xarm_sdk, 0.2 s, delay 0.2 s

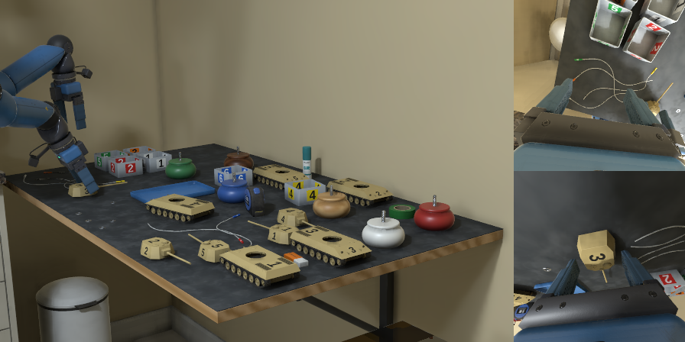R 497 224 28, 44 3 -90, -8 100 0, 78. L 516 469 160, 8 3 -100, 33 -95 -1, 94. Base. Camera 59 -1870 557, 40 89 -23, 91 -42 -3
right.set_servo_cartesian([496.9, 223.6, 28.3, -179.9, 26.0, -175.2])
right.set_gripper_position(705)
left.set_servo_cartesian([515.8, 469.0, 159.6, -179.6, -4.8, 19.1])
left.set_gripper_position(850)
base.move(0.0, 0.0, 0.0)

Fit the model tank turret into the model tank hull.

right.set_servo_cartesian([496.4, 223.7, 26.6, -180.0, 26.0, -175.1])
right.set_gripper_position(344)
left.set_servo_cartesian([515.8, 469.1, 159.4, -179.6, -4.8, 19.1])
